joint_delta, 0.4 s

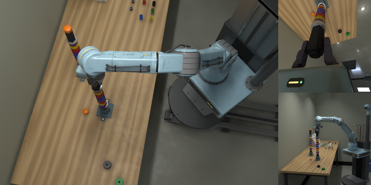R joints -7 42 -54 60 -111 -112 147, 619 -173 1125, 0 0 -100, -53 85 0, 37. Torso joints 477. Base. Camera 760 268 2211, -21 -27 -94, -80 60 1

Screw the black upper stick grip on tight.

R497503494500504504549510 B500500500
